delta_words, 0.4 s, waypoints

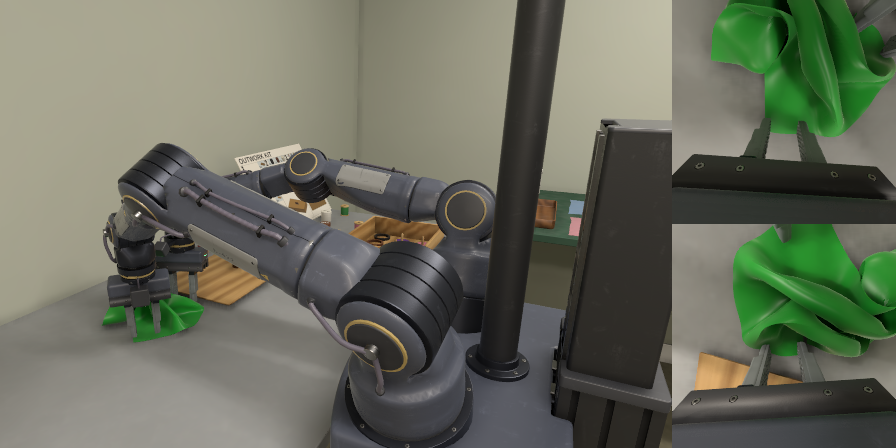R -355 489 972, 0 100 -9, -100 0 5, 34. L -391 488 835, -4 100 8, 92 0 38, 34. Base. Camera 510, 0 30 95, 100 -1 0

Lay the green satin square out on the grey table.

R down 7 near 1 tipaway 0 L down 7 tipaway 0 B500500500
